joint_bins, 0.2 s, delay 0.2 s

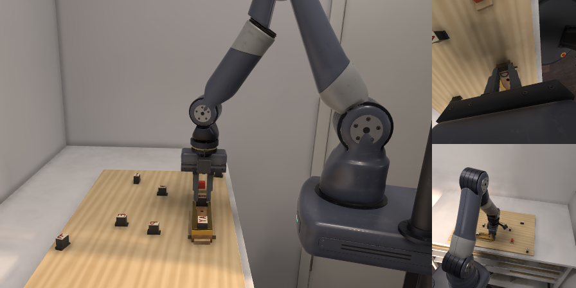R joints -3 38 109 -1 32 77, 418 20 864, 1 -1 -100, -96 -29 -1, 21. Torso joints 529. Base. Camera 188 870 1269, 22 -93 -29, -97 -24 4

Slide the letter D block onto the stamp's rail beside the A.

120 127 130 128 127 136 0 128 128 128 128
